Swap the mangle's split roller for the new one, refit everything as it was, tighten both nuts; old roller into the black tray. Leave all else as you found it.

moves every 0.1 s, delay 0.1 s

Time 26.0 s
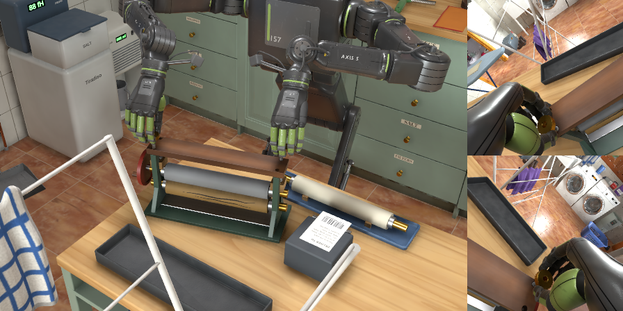C536 R454700537500600500472500404022t516531623i521567625m504567625r487563622l472564609e433654633 L528700526500600500529500596021t516469624i522435625m504433626r487438621l472437609e612661549

R509490513 L510495494
R515495522 L517502489
R523500533 L526512481e525505506
R529504540e491497518 L533519475
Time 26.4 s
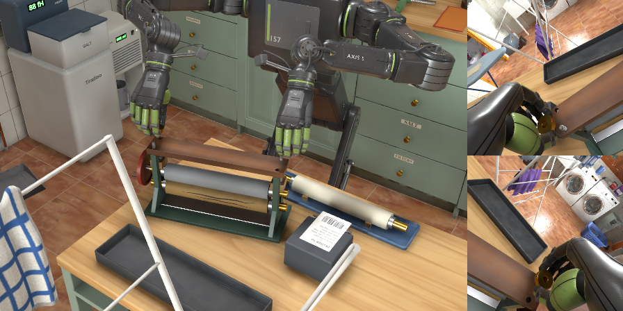C536 R457697542500600500472500404022t515531623i521567625m504567625r487563622l472564609e431653636 L532699523500600500529500596021t516469624i522435625m504433626r487438621l472437609e616661550

R531508544e491495519 L538522472
R531508544 L538521471
R529518542 L538524471
R526526538 L538523471t501480493m501509496
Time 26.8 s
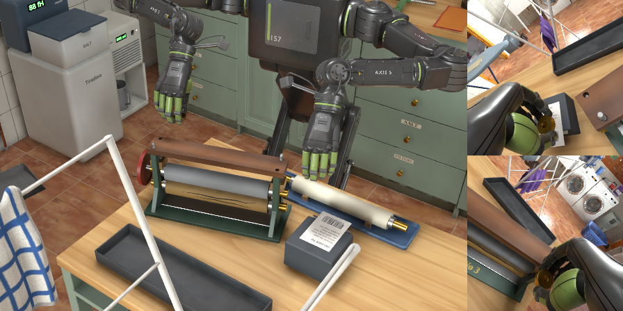C536 R471701563500600499472499404022t515531624i521567625m504567625r487563622l472564609e426652645 L549709510500600500529500596021t516469624i522435625m504433626r487438621l472437609e632666556

R521537531 L538523471
R515545522 L538523471500499500500
R508551513e500524495 L538523471
R504552507e501526494 L537523472
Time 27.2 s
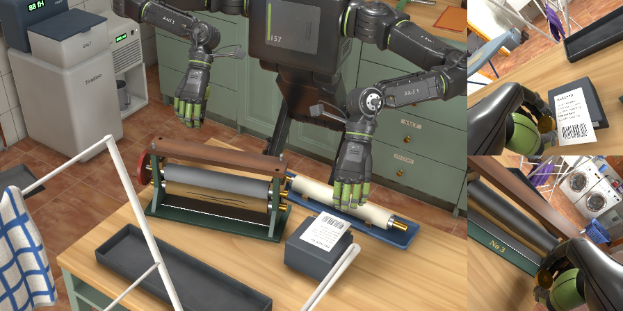C536 R479718574500600500472500404022t515531624i521567625m504567625r487563622l472564609e425661645 L566720497500600500528500596021t516470624i522435625m504433625r487438621l472437609e640670560

R501553503e502529494 L536525473e505503503
R500551502e503529495 L533529476e504508503
R499543502500500501500e503526496 L526534481
R499532502e503519497 L518538488
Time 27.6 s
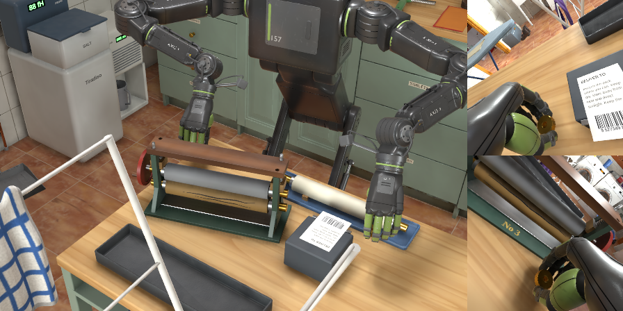C536 R480739575501600501472501404022t515531624i521567625m504567625r487563622l472564609e426671644 L579731486500600500528500596021t516470624i522435625m504433625r487438621l472437609e642672562

R500522501e502513498 L509534494
R499516501e501508499 L504528498
R499512502 L500520501
R499508501499500500500t501516495i500489497m500496499 L500513501
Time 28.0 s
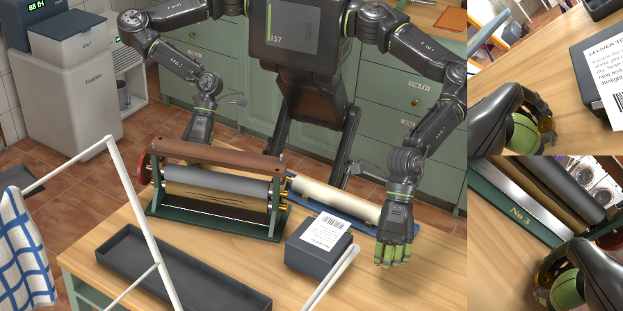C536 R480751575500600501472500404022t515531624i521567625m504567625r487563622l472564609e428678642 L585747482500600500528500596021t516470624i522435625m504433625r487438621l472437609e640678561

R500505501t500505498i500496499m500499499 L499510502
Rt500499500i500501500m500501500r500501500l500501500 L499508501t501484495i499510497m500507498
Rt501497500i500503500m500503500r500504500l500504500 Lt500495499i500504499m500502499
Rt501495500i500505500m500505500r500506500l500506500 L500500502t500501500i500499500m500499500r500499500l500499500
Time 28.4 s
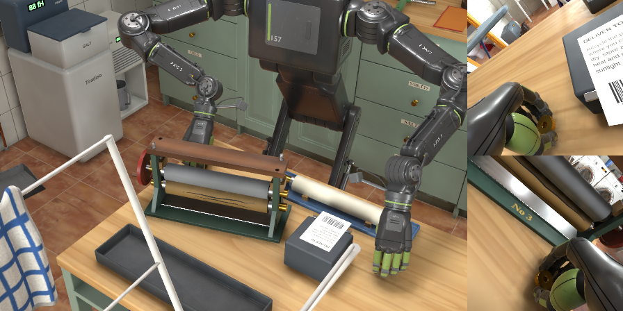C536 R480753575500600500472500404025t515529624i521569625m504568625r487564622l472565609e428679642 L584752482500600500528500596021t516470624i522435625m504433625r487438621l472437609e639680561

Rt500487500i500511500m500510500r500512500l500513500 Lt500503500i500497500m500497500r500496500l500496500
Rt500489501i500507500m500506500r500511500l500512500 Lt500504500i500495500m500495500r500494500l500494500
Rt500493501i500503500l500508500 Lt500512500i500488500m500489500r500488500l499485500
Li499491500m500493500r500488500l500488500
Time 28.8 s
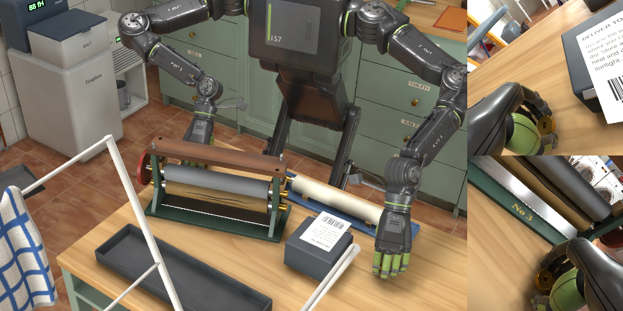C536 R480753575500600500472500404044t515518624i521578625m504577625r487575622l472577609e428679642 L584752482499600500528500596028t516473624i522432625m504430625r487435621l472433609e639679561

Lt499507500
hold
hold
hold
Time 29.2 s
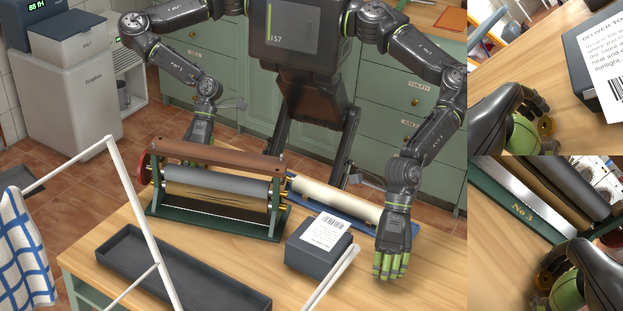C536 R480753575500600500472500404046t515516625i521577625m504577625r487578622l472580609e428679642 L585752482499600500528500596046t515483624i521423625m504423625r487423621l472421609e639679561

hold
hold
hold
R499499501 L500498501
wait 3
R499494501 L500492501
R500487501 L500484501
R500476501500498500500 L499470501
R500469502500495500500t500503500r500497500l500497500 L499459502t500506500i500495500m500495500r500494500l500494500
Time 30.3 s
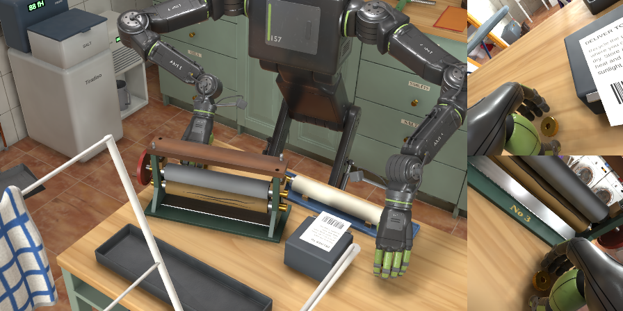C536 R480750575500600500472500404046t515516625i521577625m504577625r487578622l472580609e427678643 L585749482499600500528500596046t515483624i521423625m504423625r487423621l472421609e640678561

R499468502500490500500t500509499i500497500m500499500e494477509 L499450502t500513500i500487500m500487500r500486500l501490500
R500471501500485499500t500503500m500497500e494475511 L499446502
R499472501500483499500t500509499i500496500 L498444502l501496499
R499473501500483500500t500498500i500499500 L495444503l500496499
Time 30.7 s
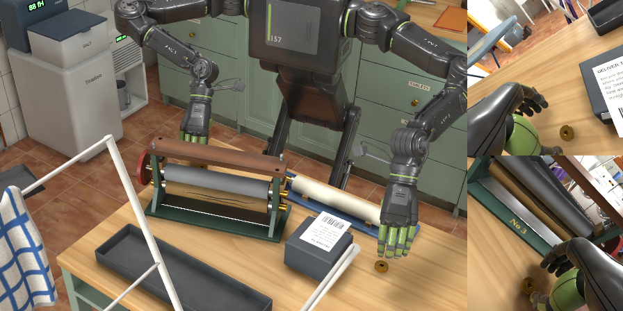C536 R480738575500600500486500401038t515522624i521575625m504576625r487575622l472577609e425669647 L585729482500600499528501596067t515494624i521412626m504412625r487411622l473411609e643672563

R500474501500483500500 L487448507501501500500e496484496
R500474501500483500500 L478453512
R499473501500483500500 L467462518
R499473501500482500500 L458473523
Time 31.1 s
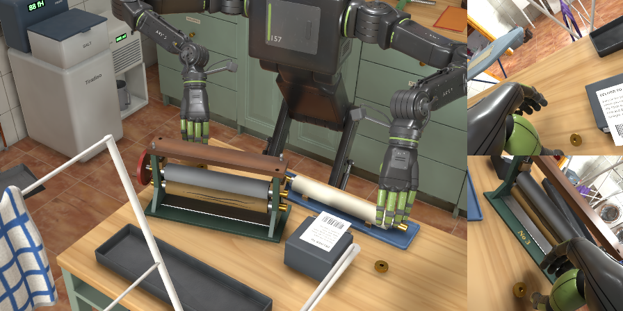C536 R480725575500600500515500401038t515521624i521574625m504574625r487575622l472577609e423659654 L578705486500600500529500596072t515496624i521410626m504410625r487409621l473409609e640665561

R501476501500482499500 L453485526e480493489
R502479501500483499500 L452492526e477494488
R504483500500483500500 L452496527500501500500e473495487
R506488499500485500500 L452496527e470496487
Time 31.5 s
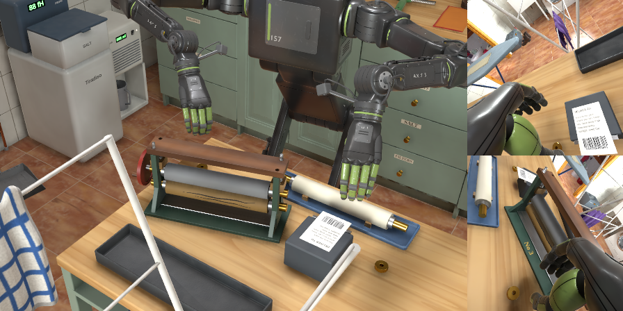C536 R480716575500600500540500408038t515521624i521574625m504574625r487575622l472577609e423654656 L558700496500600500529500596072t515496624i521410626m504410625r487409621l473409609e631662555

R506494499500490500500 L452497527e466496487
R504497500500495500500 L452497526e464497488
R502499501 L452497527e463494490
L451497527499501500500
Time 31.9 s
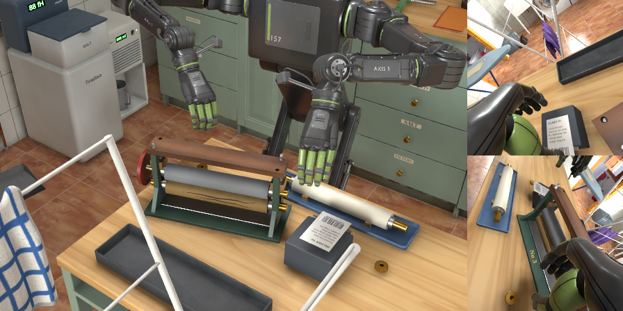C536 R482713574500600500551500414038t515521624i521574625m504574625r487575622l472577609e423654654 L537699507500600500529500596072t515496624i521410626m504410625r487409621l473409609e616660550

L452496527
L452496527
R501499501 L453497526
L452498526e453496501
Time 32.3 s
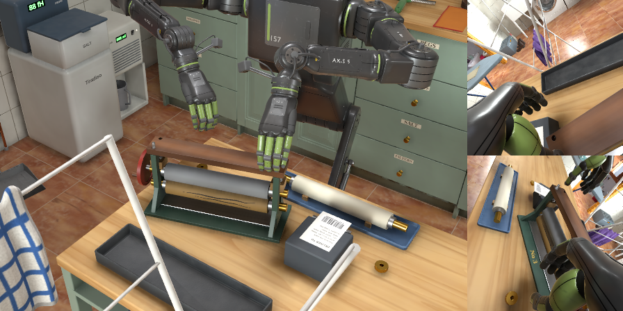C536 R482713575500600500551500414038t515521624i521574625m504574625r487575622l472577609e423654654 L515698518500600500530500595072t515496624i521410626m504410625r487409621l473409609e597659548

L453497527e452493505
L455497526
L463500522
L472501516
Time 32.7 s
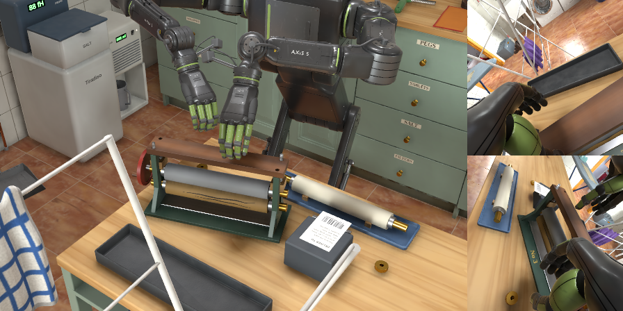C536 R482714575500600500551500414038t515521624i521574625m504574625r487575622l472577609e423654654 L498698528500600500530500595072t515496624i521410626m504410625r487409621l473409609e582657550

L485506509
L495509504
L500506501
hold
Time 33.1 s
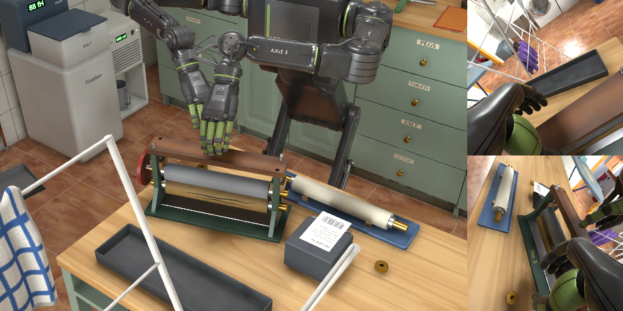C536 R482713575500600500551500414038t515521624i521574625m504574625r487575622l472577609e423654654 L489701532500600500530500595072t515496624i521410626m504410625r487409621l473409609e574659552

hold
hold
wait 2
R503499500 L503499500
hold
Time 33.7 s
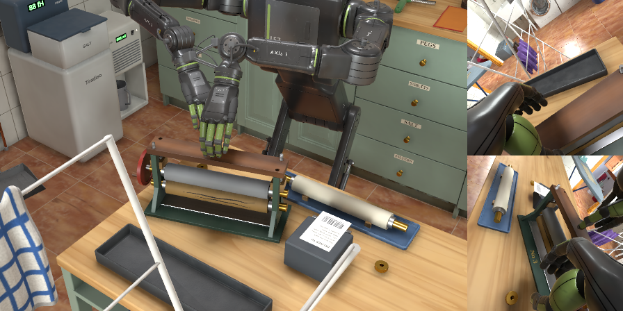C536 R482713575500600500551500414038t515521624i521574625m504574625r487575622l472577609e423654655 L489701532500600500530500595072t515496624i521410626m504410625r487409621l473409609e574659552

hold
hold
L501504501
L500510501
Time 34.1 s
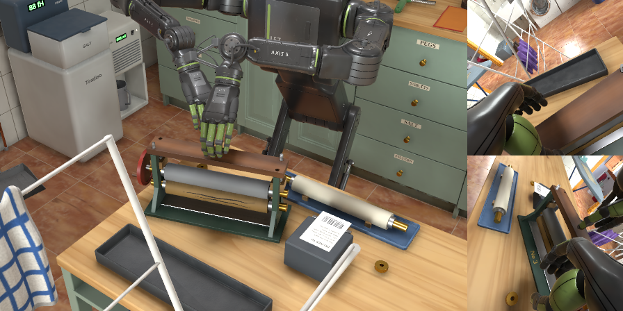C536 R482713575500600500551500414038t515521624i521574625m504574625r487575622l472577609e423654654 L489701532500600500530500595072t515496624i521410626m504410625r487409621l473409609e574659551

L500515501
L500517501t500493500i500505500m500506500r500506500l500506501
L501516501t500487500i500511500m500512500r500512500l500512501
L501511501t500487500i500511500m500512500r500512500e499503500
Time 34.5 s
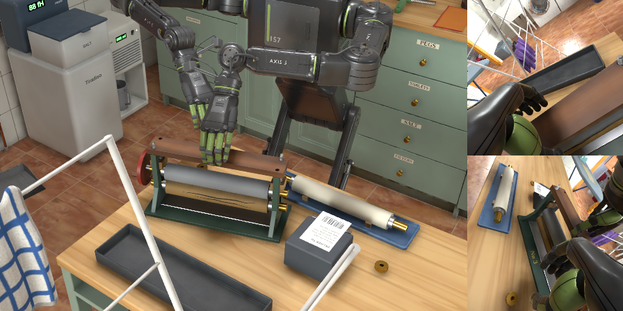C536 R482713575500600500551500414038t515521624i521574625m504574625r487575622l472577609e423654654 L489708533500600500530500595065t515493624i521413626m504413625r487412622l473414610e574662551

L502505501t500489500i500511500m500511500r500512500l499506499
L502502501i500503500m500501500r500501500l499499499
Lt502470494i500512498m500505498r501503500
Lt505452485i500521496m500510497r501505499
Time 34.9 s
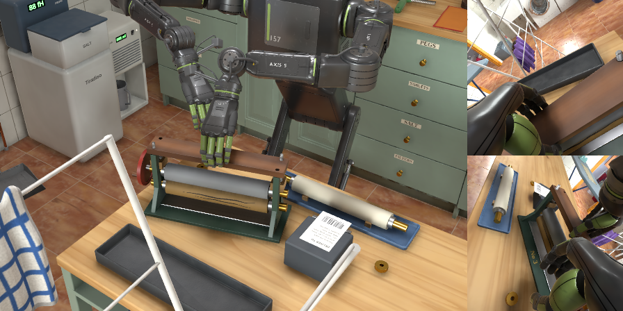C536 R482713575500600500551500414038t515521624i521574625m504574625r487575622l472577609e423654654 L488710532500600500530500595054t515488625i521419626m504419626r487420622l472421609e574663551

Lt505449481i499525494m500513496r501507499
Lt505449480i499529493m500517496l500503500
Lm501518496l500504500
hold
L501500500t505450480m501517496r500507499
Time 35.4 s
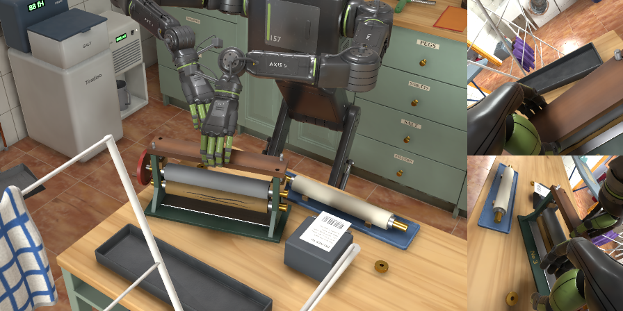C536 R483713575500600500551500414038t515521624i521574625m504574625r487575622l472577609e423654654 L489710533500600500531500595051t515485625i521419625m504419625r488419622l472423609e574663551

L501494500t505453482i500527494m500516496
L501487500t504455484i500525495m500515497
L501477500t504457486i499524495r500506499
L502469500t503459487i499523496m500514497
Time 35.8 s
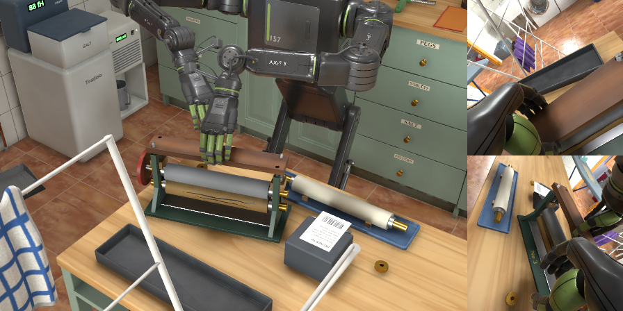C536 R482714574500600500551500414038t515521624i521574625m504574625r487575622l472577609e423654654 L488707533500600500531500595052t515486624i521419625m504419625r487419622l472424609e574662551

L506465498499498500500t503460488i499522496
L511468493500497500500t503461488i500522496
L521482485500496500500m501513497
L530496477500495500500e525498494
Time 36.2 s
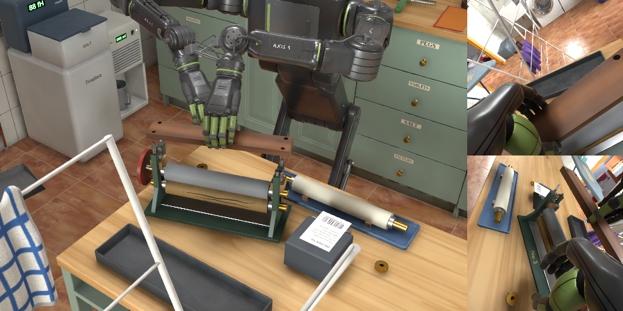C536 R482713575500600500551500414038t515521624i521574625m504574625r487575622l472577609e423654654 L491694530500600500528500596052t516486624i521419625m503419625r487419621l472424609e575656552

L538508472500495500500e531505492
L542512469500495500500t502459487i500523495m501514497e536507493
L544514467500494500500
L544514467500494500500
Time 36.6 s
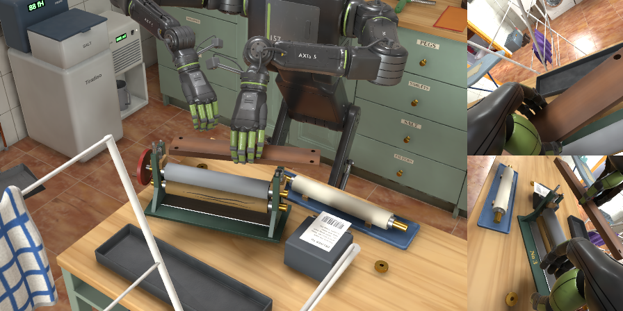C536 R483714574500600500551500414038t515521624i521574625m504574625r487575622l472577609e423654654 L510699516500600500519500598052t516485624i521419625m504419625r487419621l472424609e591658548

L543513468500495500500
L543513468500495500500
L544513467500494500500e528508501
L543514467500494500500t501459487i499523496e525506502
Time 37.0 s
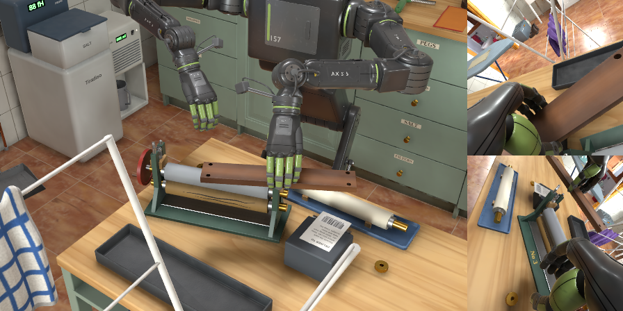C536 R483713574500600500551500414038t515521624i521574625m504574625r487575622l472577609e423654654 L526705503500600500512500599052t516485624i521419625m504419625r487419621l472424609e602662548

L543514468500494500500e524507503
L543514468499495500500e521508503
L542513468499495500500e519508504
L543513468500494500500e514508503
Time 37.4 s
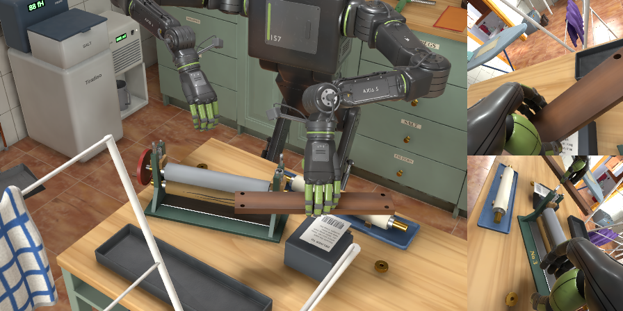C536 R483713574500600500551500414038t515521624i521574625m504574625r487575622l472577609e423653654 L545712489500600500504500600052t516485624i521419625m504419625r487419621l472424609e613665549

L543513468500494500500e512505503
L542513468499494500500
L541514469499494500500
L541517470499494500500
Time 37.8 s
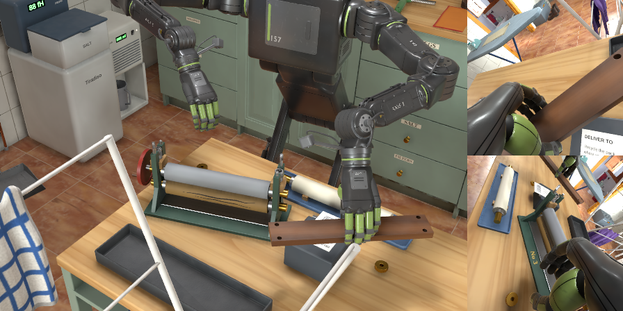C536 R483713574500600500551500414038t515521624i521574625m504574625r487575622l472577609e423654654 L563718474500600500495500600052t516485624i521419625m504419625r487419621l472424609e619668551

L538524472499494500500t500459487r501506499
L533532476500494500500
L524539482500494500500
L516543488499494500500
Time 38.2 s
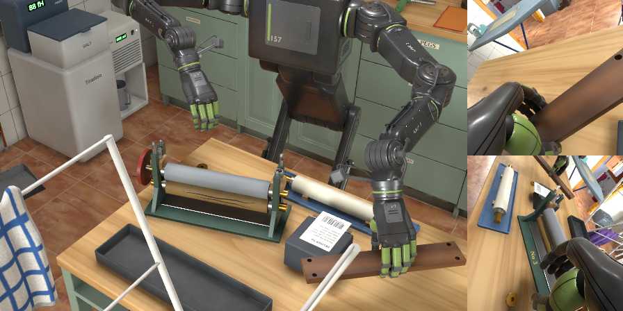C536 R483713574500600500551500414038t515521624i521574625m504574625r487575622l472577609e423654654 L579731462499600501486499599052t515485624i521419625m504419625r488419621l472424609e619673551

L508539494499495499500e482517499
L503532498499497499500e483513499
L500522501
L499515502
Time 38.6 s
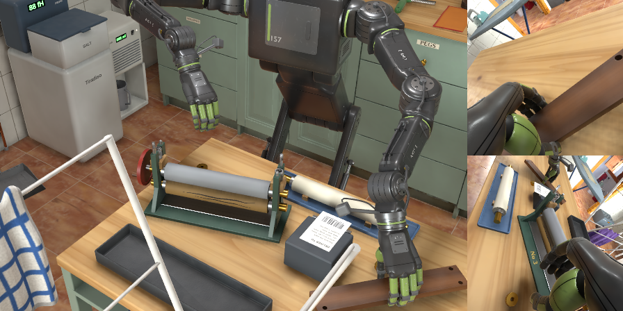C536 R483713574500600500551500414038t515521624i521574625m504574625r487575622l472577609e423654654 L583748459500600501480499598052t515485624i521419625m504419625r488419621l472424609e612681551

L499510502
L499508502t500469492i500518497m500511498r500504500
L500504502t500489499i500506500m500504500r500501500
Lt500501500i500499500m500499500r500499500l500499500
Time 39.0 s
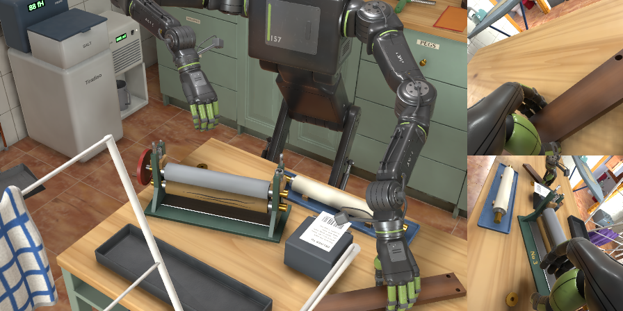C536 R483713574500600500551500414038t515521624i521574625m504574625r487575622l472577609e423654654 L583753459500600500480500598053t515486624i521419625m504419625r487419622l472424609e610684551

Lt500503500i500497500m500497500r500497500l500496500
Lt500504500i500495500m500495500r500495500l500494500
Lt500516499i500484500m500484500r500486500l501486499
Li500489500m500483499r500491500
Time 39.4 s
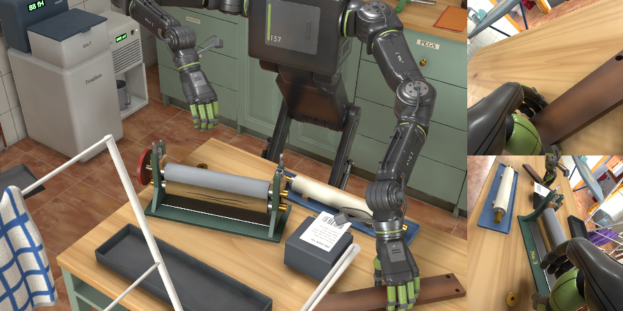C536 R483713574500600500551500414038t515521624i521574625m504574625r487575622l472577609e423654654 L583753459500600500480500598067t515493625i521411626m504412626r487412622l472415610e610684551

Lt500509499i500497499m500485498r500496500
L500499501t500499500i500504500m500495499l500497499
Lt500496501m500506501
Li500501500m500509501
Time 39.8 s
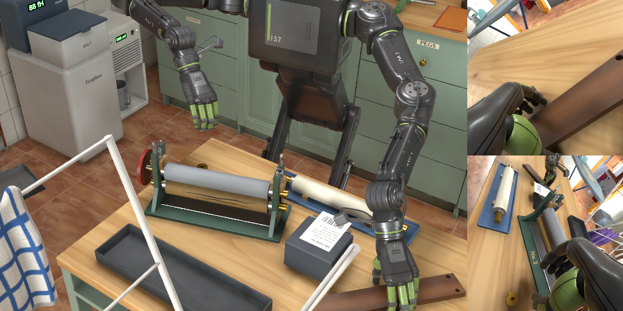C536 R483713574500600500551500414038t515521624i521574625m504574625r487575622l472577609e423654654 L583753459500600500480500598083t515501624i521408625m504399624r487407622l473407608e610684551

hold
Lt500499500m500505500
Lm500502500
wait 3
L499499502
hold
hold
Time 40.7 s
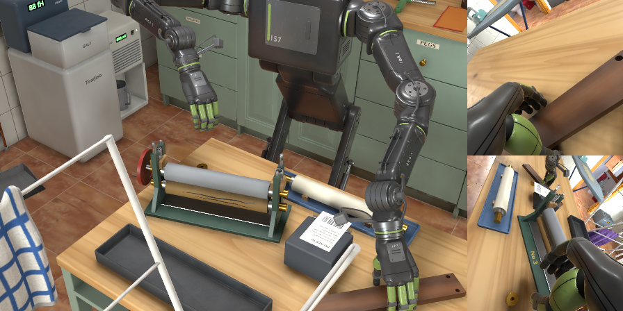C536 R483713574500600500551500414038t515521624i521574625m504574625r487575622l472577609e423654654 L582753459500600500480500598075t515498625i521408625m504408625r487407622l473406608e609684551

L499499502
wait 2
R500494501 L500492502m500501500
R499488500500498501500 L500484502
R496482496499493502500 L500473503500503500500
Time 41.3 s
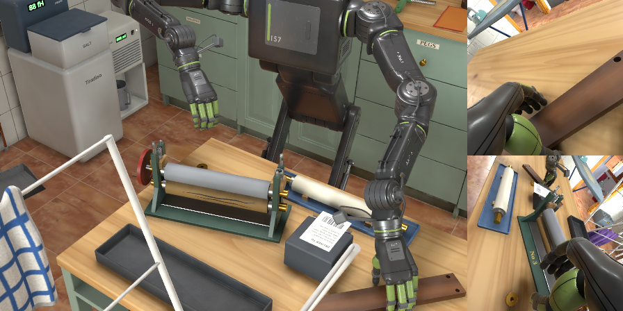C536 R483711574500600500552500415038t515521624i521574625m504574625r487575622l472577609e423653654 L582750460500600500480500598075t515498625i521408625m504409625r487407622l473406608e611683551

R492479492498488502500 L498467505500507500500t500495500i500506500m500506500r500505500l500505502
R486483486498484503500 L494468508500512500500t500489500i500513500m500512500r500511500l500511502
R481489480497483503500e503503488 L490474512500517501500t500489500i500512500m500512500r500511500l500512501
R477495476497483503500e504506484 L486479517500519500500t500490500i500511500m500512500r500512500l500510500
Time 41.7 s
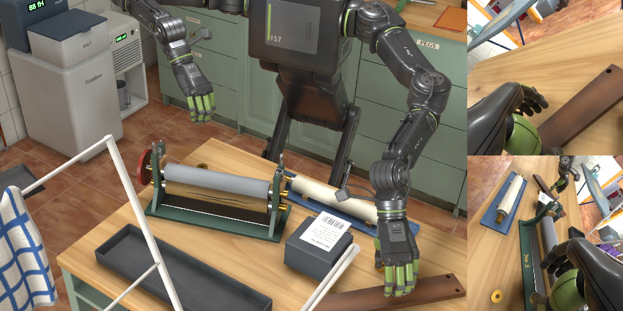C536 R478705569496600497567500426038t515521624i521574625m504574625r487575622l472577609e424653653 L580739462500600500493500600059t515491625i521418625m504417625r487415622l473415610e617678551

R475498474496482503500e505510481 L483482520500519500500t500491500i500505500m500505500r500505500l500502499
R474498473496482503500e507511477 L481484522501519500500t500498500i500504500m500504500r500505500l500504500
R474498473496483503500e509511475 L481485524501519500500t500497500r500503500
R474498473496483503500e512509472 L481484524500519501500i500502500
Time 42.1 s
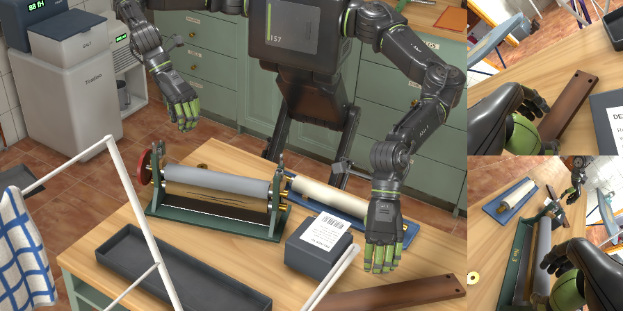C536 R466704555494599489585500448038t515521624i521574625m504574625r487575622l472577609e427657642 L572731471500600499526500597043t515483625i521426625m504426625r488424622l473423609e627674554

R475499474495483503500e514510472 L481484523500518501500t501488498i500506499m500503499e508495503
R478501478495484502500e515507471 L480484523500518500500t500496499i500502500m500501500e506492503
R481504482496487502500e514508476 L480485524500519500500t500501500i500499500m500499500
R488507490498492501500e511508482 L480485524501519500500
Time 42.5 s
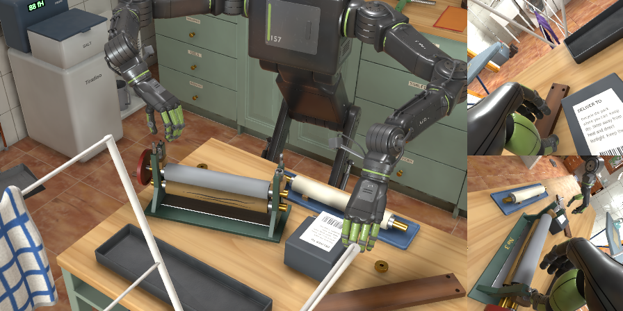C536 R456705544494598482595500469038t515520624i521574625m504574625r487575622l472577609e433661631 L563725481500600499552501586035t515477624i521428625m504427625r488425622l473424609e631671556

R495508497499497501500 L481484524501519501500i500498500
R499506501 L481486525501519500500
L480482523500519501500
R499499501500500500500 L479485524500519500500
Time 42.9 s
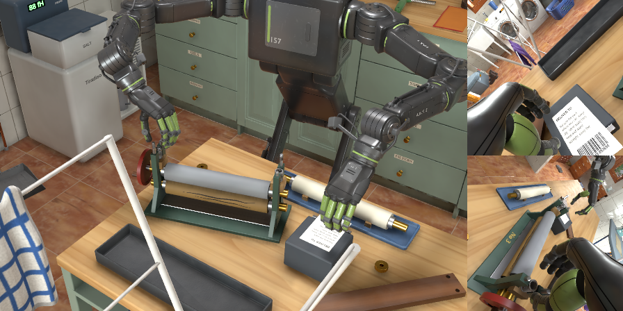C536 R455707543494598481596500472038t515520624i521574625m504574625r487575622l472577609e434662630 L556719490499600499571501570039t515480624i521426625m504426625r488425622l473424609e632672556

R499500501 L479485523500519500500e495495498
L480485523501519500500
L481484524501518501500
L480485524500518501500
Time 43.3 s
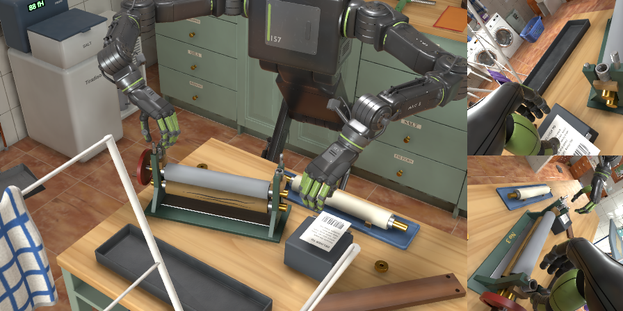C536 R455708543494598481596500472038t515520624i521574625m504574625r487575622l472577609e434662630 L546712501499600499590502544039t515480624i521426625m504426625r488425622l473424609e630670555

L480484524500519500500
L480484524500519500500
L481485523500519500500
L480485523501519500500
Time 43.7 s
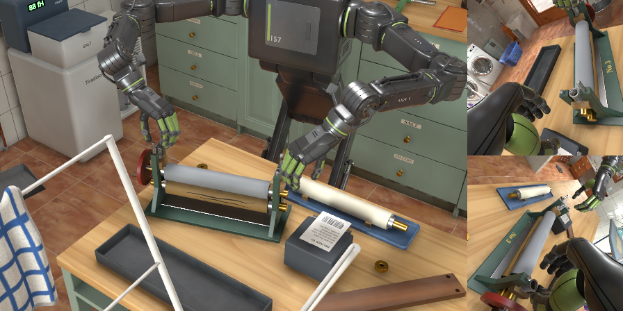C536 R455707543494598481596500472038t515520624i521574625m504574625r487575622l472577609e434662630 L538706510498600499599502517039t515480624i521426625m504426625r488425622l473424609e625669553

L480485523501518500500
L482488522500518501500e484496495
L485493520500519501500
L488502516501518500500
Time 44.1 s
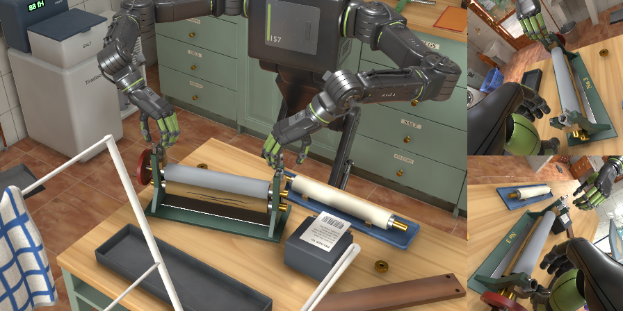C536 R455707543494598481596500472038t515520624i521574625m504574625r487575622l472577609e434662630 L530701519497600500599503489039t515480624i521426625m504426625r488425622l473424609e618668551

L491510511501516500500
L495513507500511500500
L498511504500505500500
L501507502500502500500
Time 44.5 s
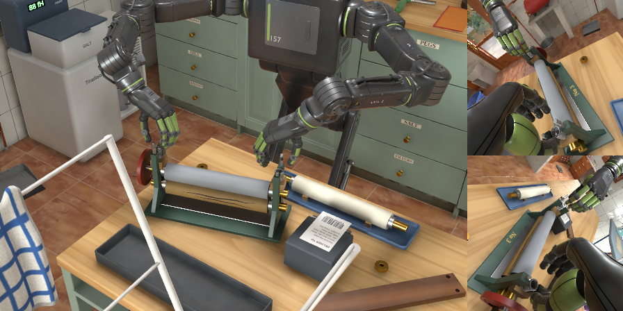C536 R455708543494598481596500472038t515520624i521574625m504574625r487575622l472577609e434662630 L527706522498600501596503472039t515480624i521426625m504426625r488425622l473424609e614671550

hold
hold
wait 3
R500498501
hold
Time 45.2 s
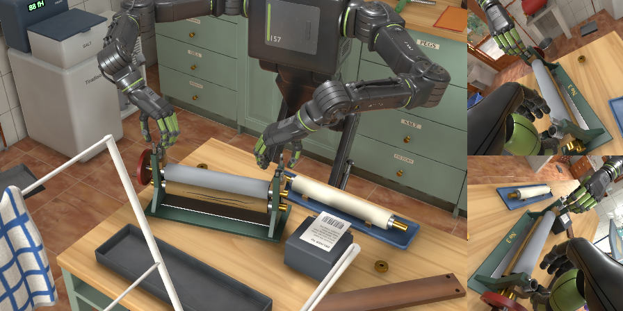C536 R455707543494598481596500472038t515520624i521574625m504574625r487575622l472577609e434662630 L527707522498600501596503472039t515480624i521426625m504426625r488425622l473424609e614671550

hold
hold
R500504502t500502500i500499500r500498500l500498500 L501503501
R500509502t500509499i500495500m500498500 L502508500
R500514502t500503500i500498500m500499500 L502514500
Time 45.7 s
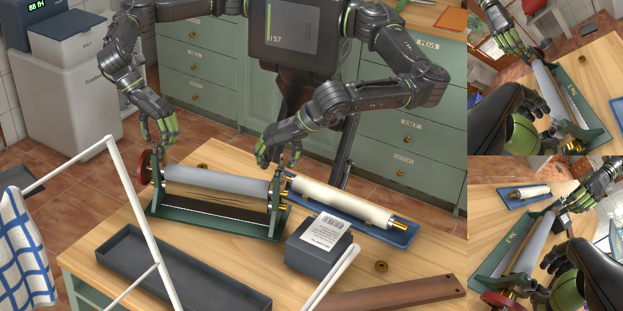C536 R455709543494598481596500472037t515522624i521573625m504574625r487574622l472576609e434663630 L527708522498600501596503472039t515480624i521426625m504426625r488425622l473424609e614672550

R501517501t500498500i500501500 L501518501
R501519501i500502500 L501519501
R501517501 L501518501t500494500i500505500m500505500r500507500l500505500
R501514501 L501515501t500489500i500511500m500512500r500512500l500511500
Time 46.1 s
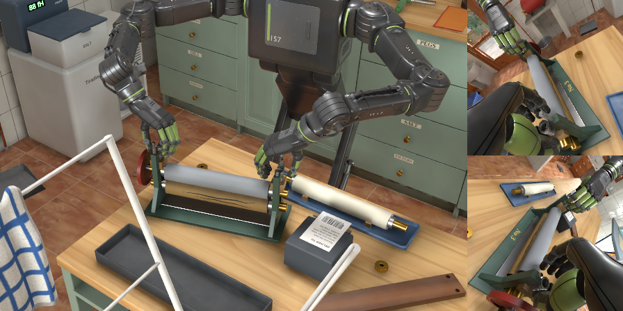C536 R455715543494598481596500472035t515522624i521572625m504573625r487573622l472575609e434666630 L528715522498600501596503472039t515480624i521426625m504426625r488425622l473424609e615675550

R501510501 L501511502t500498500i500501500m500500501r500505500l500505500e499503500
R501508501 L500505501t501490498i500504499m500501499r500503500l500503500e499499500
R501509502i500494500m500495500r500494500l500494500 Lt502479493i500509497m500503497
R499509502t501502500i500499500m501500500 Lt503473491i499514496m500507497
